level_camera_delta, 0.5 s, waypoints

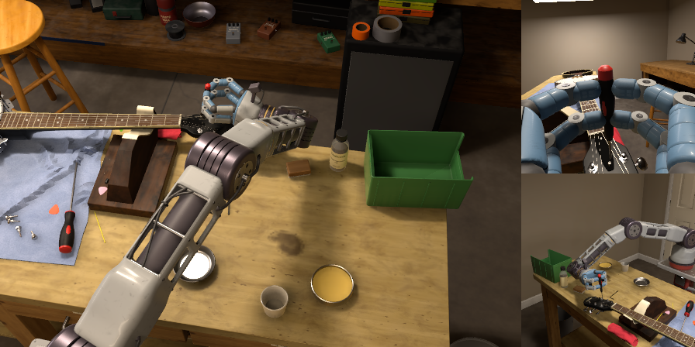R -163 1006 1032, -93 -17 33, 32 6 95, 9, tips 18 -13 130, 18 11 130, -18 9 131, -18 -10 131. Base. Camera 1194, -2 79 61, 100 2 0

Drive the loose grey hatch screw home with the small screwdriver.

R500501500503489501491t500516489i501473478m501478483r501526478 B500500500
